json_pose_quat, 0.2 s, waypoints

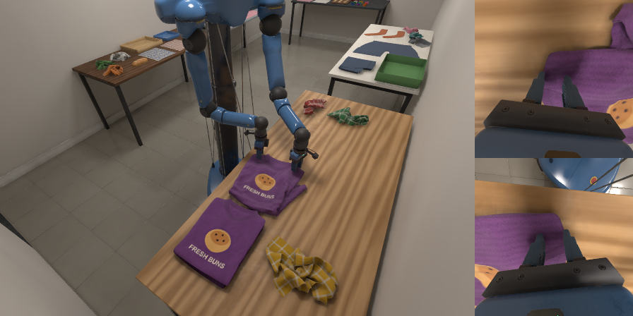R 355 -11 826, 0 0 -100, -68 73 0, 37. L 550 102 825, 0 0 -100, 23 -97 0, 36. Base. Camera 1231 -617 1798, -65 34 -68, 49 87 -4
{"right": {"position": [0.355, -0.011, 0.826], "rotation": [0.001, 0.365, -0.931, 0.001], "gripper": 0.037}, "left": {"position": [0.550, 0.102, 0.825], "rotation": [0.002, 0.993, 0.115, 0.000], "gripper": 0.036}, "base": [0.000, 0.000, 0.000]}

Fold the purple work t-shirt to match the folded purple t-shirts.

{"right": {"position": [0.355, -0.011, 0.825]}, "base": [0.000, -0.001, 0.000]}
